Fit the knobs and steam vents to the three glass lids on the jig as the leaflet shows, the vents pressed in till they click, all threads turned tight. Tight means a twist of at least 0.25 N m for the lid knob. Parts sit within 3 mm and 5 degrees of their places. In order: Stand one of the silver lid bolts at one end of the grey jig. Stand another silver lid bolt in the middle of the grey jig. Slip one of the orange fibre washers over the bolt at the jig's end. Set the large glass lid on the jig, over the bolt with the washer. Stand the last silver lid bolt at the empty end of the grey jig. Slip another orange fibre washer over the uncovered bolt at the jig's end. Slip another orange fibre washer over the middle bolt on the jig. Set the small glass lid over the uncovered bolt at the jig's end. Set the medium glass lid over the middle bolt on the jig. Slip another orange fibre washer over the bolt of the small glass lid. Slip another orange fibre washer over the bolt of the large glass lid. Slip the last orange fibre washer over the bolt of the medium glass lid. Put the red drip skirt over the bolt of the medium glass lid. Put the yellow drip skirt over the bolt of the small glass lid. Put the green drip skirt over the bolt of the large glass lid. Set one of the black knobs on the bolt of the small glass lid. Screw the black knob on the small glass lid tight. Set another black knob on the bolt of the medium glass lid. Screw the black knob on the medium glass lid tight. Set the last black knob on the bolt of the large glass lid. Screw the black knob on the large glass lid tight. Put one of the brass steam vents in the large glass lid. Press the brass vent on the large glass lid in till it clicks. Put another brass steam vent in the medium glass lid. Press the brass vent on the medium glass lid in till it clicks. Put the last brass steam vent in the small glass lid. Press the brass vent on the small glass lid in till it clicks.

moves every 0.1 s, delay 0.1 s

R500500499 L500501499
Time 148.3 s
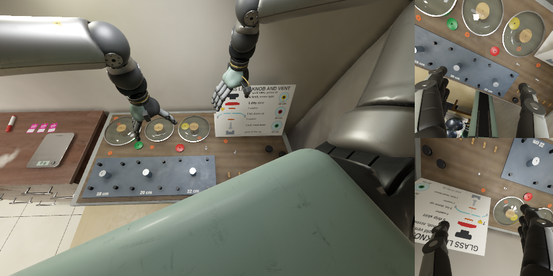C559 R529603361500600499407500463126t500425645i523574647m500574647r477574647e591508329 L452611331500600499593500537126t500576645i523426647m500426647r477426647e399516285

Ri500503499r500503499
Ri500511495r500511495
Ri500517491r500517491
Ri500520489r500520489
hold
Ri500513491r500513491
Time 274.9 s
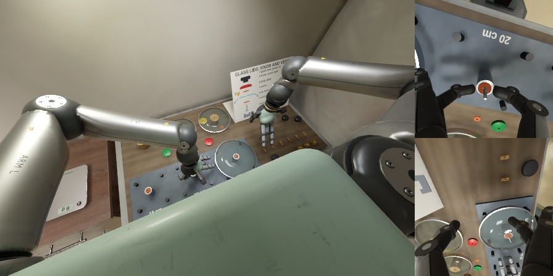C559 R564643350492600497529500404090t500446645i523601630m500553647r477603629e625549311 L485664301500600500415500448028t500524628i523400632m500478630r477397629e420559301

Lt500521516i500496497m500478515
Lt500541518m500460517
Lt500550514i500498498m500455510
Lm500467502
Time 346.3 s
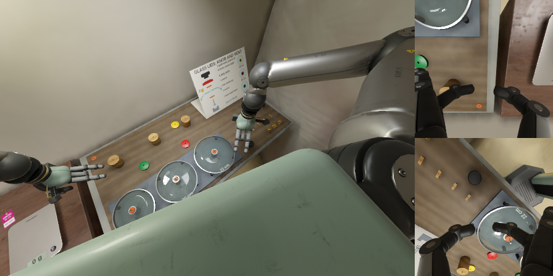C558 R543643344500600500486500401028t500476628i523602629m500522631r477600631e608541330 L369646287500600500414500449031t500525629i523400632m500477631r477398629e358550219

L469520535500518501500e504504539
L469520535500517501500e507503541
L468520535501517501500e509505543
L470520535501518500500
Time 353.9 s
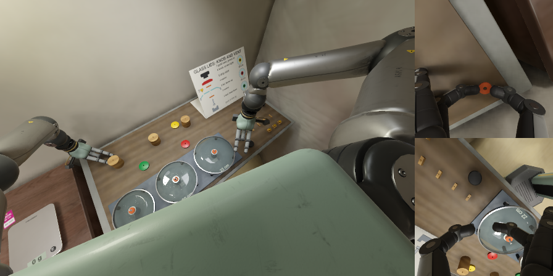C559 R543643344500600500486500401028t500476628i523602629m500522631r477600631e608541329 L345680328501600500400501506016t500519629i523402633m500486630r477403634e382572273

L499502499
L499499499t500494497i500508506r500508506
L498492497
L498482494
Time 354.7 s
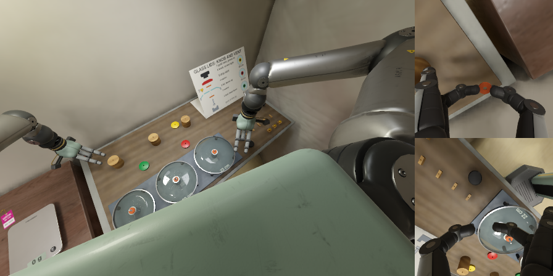C559 R543643343500600500486500401028t500476628i523602629m500522631r477600631e609541329 L344664322499600501400499506016t500519629i523410639m500486630r477410640e371561263

L522462477
L537478480
L549491483
L554498485
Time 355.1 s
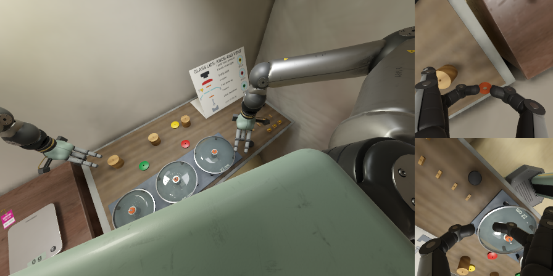C559 R543643344500600500486500401028t500476628i523602629m500522631r477600631e609541329 L356650313499600501400499506016t500519629i523410639m500486630r477411640e363550247

L553500487
L554500486
L554500486e500499503
L554500486
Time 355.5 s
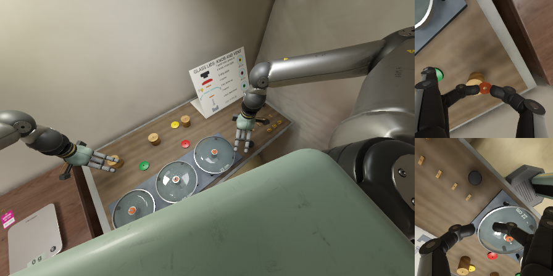C559 R543643344500600500486500401028t500476628i523602629m500522631r477600631e609541329 L379650307499600500400499506016t500519629i523410639m500486630r477411640e361550242

L553500486
L554500486
L553501486e507498521
L554500487e509493526
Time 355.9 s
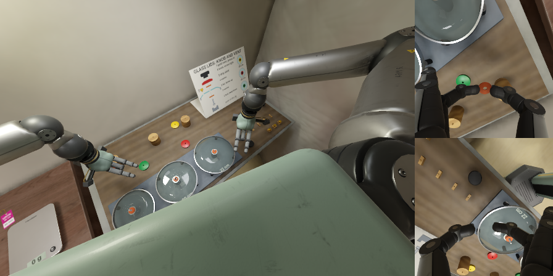C559 R543643344500600500486500401028t500476628i523602629m500522631r477600631e608541329 L402649301499600500400499506016t500519629i523410640m500486630r477411640e362551245

L554500486e511494529
L553500486e516497534
Re500500500 L554500486e520494539
L554500486e525496542
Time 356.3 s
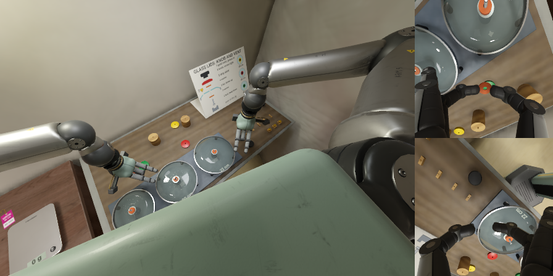C559 R543643344500600500486500401028t500476628i523602629m500522631r477600631e608541329 L425649295499600500400499506016t500519629i523410640m500486630r477411640e367549258

Re500501500 L554500486e530497543
Re500500500 L553500486e536493545
L552501488e542496545
L552502491e544504542
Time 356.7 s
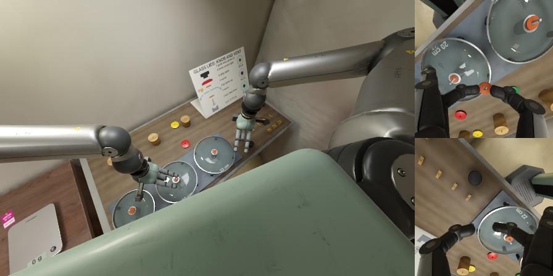C559 R543643344500600500486500401028t500476628i523602629m500522631r477600631e608542329 L448649289499600500400499506016t500519629i523410640m500486630r477411640e381547278

L546504501500499499500e541507532
L531509518
L518513526
L507514516
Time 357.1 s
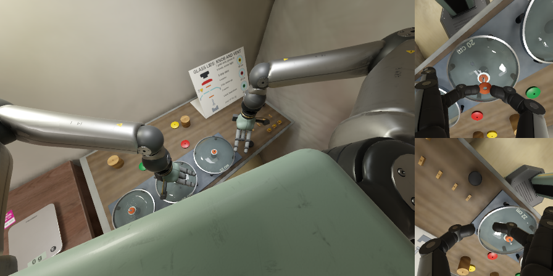C559 R543643344500600500486500401028t500476628i523602629m500522631r477600631e608542329 L465651292499600500400499505016t500519629i523410640m500486630r477411640e398549292

L501512505
Lt500494496i500501501m500508497
hold
hold
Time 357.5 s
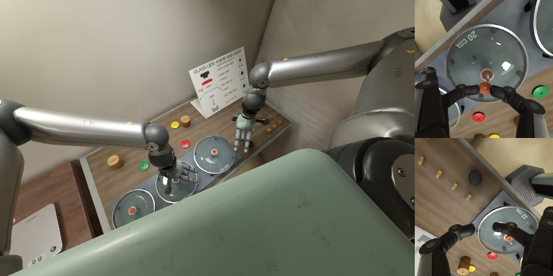C559 R543643344500600500486500401028t500476628i523602629m500522631r477600631e608542329 L467655295500600500400500505016t500519629i523411640m500486630r477411640e401553293

L500501499
hold
hold
hold
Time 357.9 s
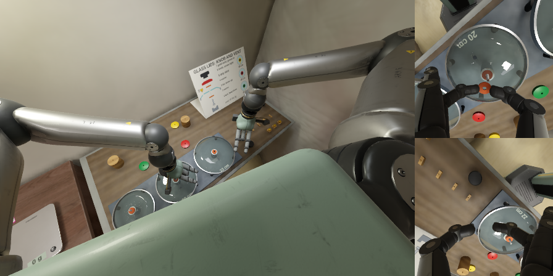C559 R543643344500600500486500401028t500476628i523602629m500522631r477600631e608542329 L467655295500600500400500505016t500519629i523413641m500485631r477411640e401553293

hold
hold
L499501499
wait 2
L499502497
L498504495
L497505493
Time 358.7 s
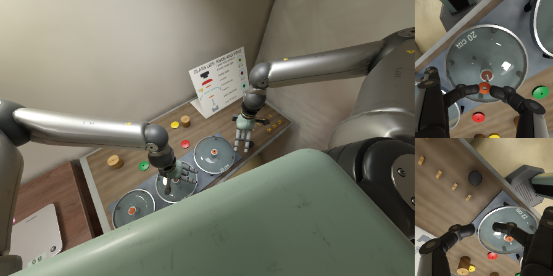C559 R543643344500600500486500401028t500476628i523602629m500522631r477600631e608542329 L466656295500600500400500505016t500519629i523413641m500485631r477411640e401553293

L496505492
L496505495
L497505498
L499504500
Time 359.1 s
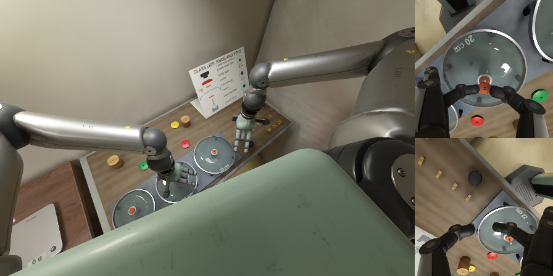C559 R543643344500600500486500401028t500476628i523602629m500522631r477600631e608542329 L465657293500600500400500505016t500519629i523413641m500485631r477411640e399554292

L500503501t500495498m500510495
L500503501
L499504499
hold
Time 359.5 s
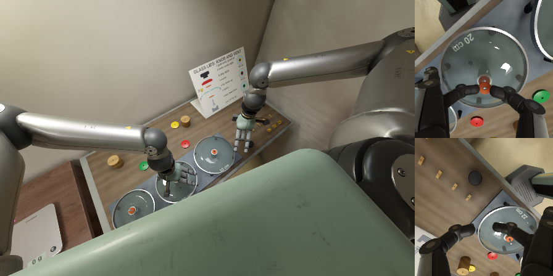C559 R543643344500600500486500401028t500476628i523602629m500522631r477600631e608542329 L465659293500600500400500505016t500519629i523413641m500486631r477411640e399555292

L499502499
hold
hold
L500505499
L500508499
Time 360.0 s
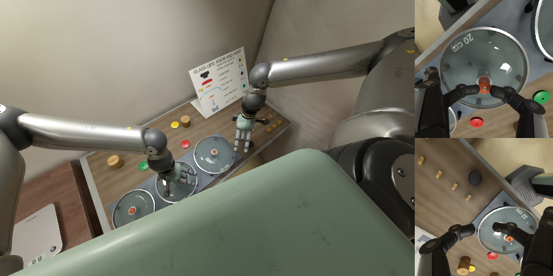C559 R543643344500600500486500401028t500476628i523602629m500522631r477600631e608542329 L465659293500600500400500505016t500519629i523413641m500486631r477411640e399556292

L499509499
L499509499
hold
hold
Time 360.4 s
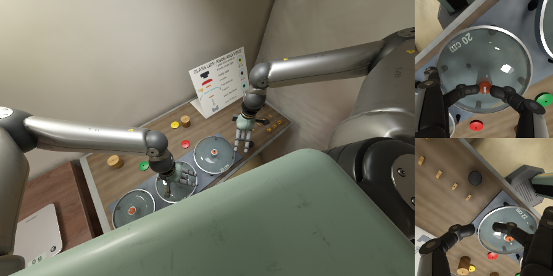C559 R543643344500600500486500401028t500476628i523602629m500522631r477600631e608542329 L465662293500600500400500505016t500519629i523413641m500486631r477411640e400558292

hold
Lt500496498m500507497
Lt500499499i500499500m500502499
Lt500501500m500499500
hold
Lt500502500
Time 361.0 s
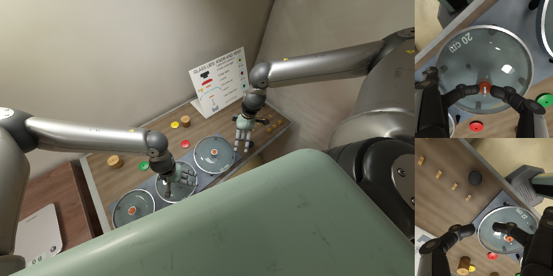C559 R543643344500600500486500401028t500476628i523602629m500522631r477600631e608542329 L465663293500600500400500505016t500519629i523413641m500486631r477411640e400558292

Li500501501m500498500
Lt500505500i500500501m500496500
Lt500507500i500495497m500491500r500496497
Li500492494m500491500r500492494
Lt500505500i500491493m500492500r500492493
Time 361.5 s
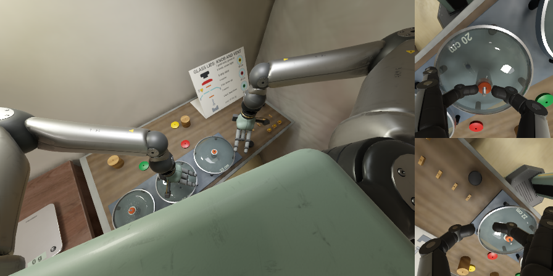C559 R543643344500600500486500401028t500476628i523602629m500522631r477600631e608542329 L465663293500600500400500505023t500523629i523412641m500482630r477410640e400558292

Li500494495m500495501r500494495
Li500489491r500496497
Lt500498501r500491493
Lt500497500m500500501
